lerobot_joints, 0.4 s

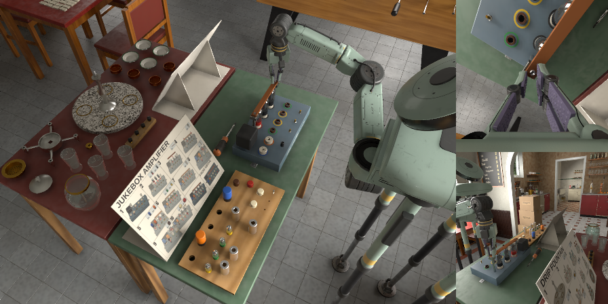R joints 77 107 -80 75 104 -103 58, 687 -352 162, 0 -1 -100, 83 55 0, 16. Torso joints 621. Base. Camera 303 780 1189, 29 -53 -79, -89 -46 -2
{"j1.pos": 76.9, "j2.pos": 107.3, "j3.pos": -80.3, "j4.pos": 75.1, "j5.pos": 104.3, "j6.pos": -103.3, "j7.pos": 57.9, "grip.pos": 13, "t1.pos": 620.7, "forward.pos": 0.0, "left.pos": 0.0, "turn_left.pos": 0.0}

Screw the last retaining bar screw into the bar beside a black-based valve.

{"j1.pos": 75.9, "j2.pos": 104.6, "j3.pos": -77.0, "j4.pos": 75.3, "j5.pos": 101.0, "j6.pos": -105.9, "j7.pos": 3.8, "grip.pos": 13, "t1.pos": 620.8, "forward.pos": 0.1, "left.pos": 0.0, "turn_left.pos": 0.0}
